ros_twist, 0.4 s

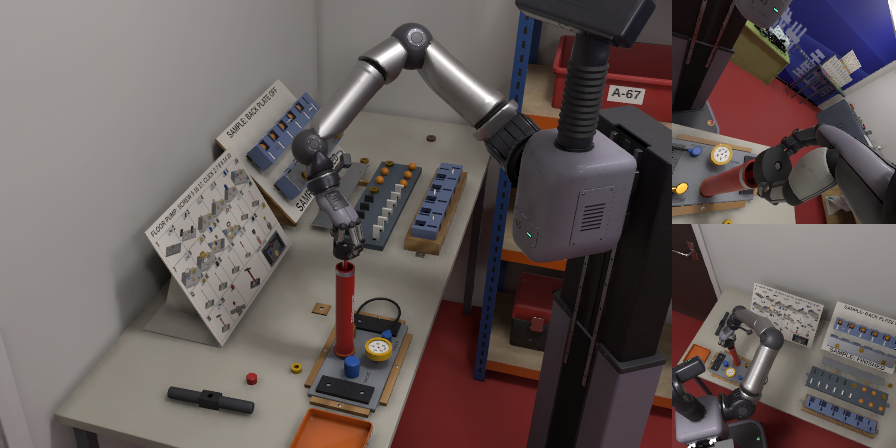R 430 -129 286, -1 -1 -100, -33 94 -1, 41, tips 12 11 105, 20 65 106, 6 65 105, -9 36 47. Base. Camera 814 1074 1126, -25 -81 -53, -96 29 0

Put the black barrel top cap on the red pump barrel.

twist: {linear: {x: 0.000, y: 0.001, z: -0.071}, angular: {x: 0.00, y: 0.00, z: 0.00}}
gripper: {position: 0.026}
thumb: {thumb_x: 0.000, thumb_y: 0.000, thumb_z: 0.000}
index: {index_x: 0.000, index_y: 0.000, index_z: 0.000}
middle: {middle_x: 0.000, middle_y: 0.000, middle_z: 0.000}
ring: {ring_x: 0.000, ring_y: 0.000, ring_z: 0.000}
cmd_vel: {linear: {x: 0.000, y: 0.000}, angular: {z: 0.000}}
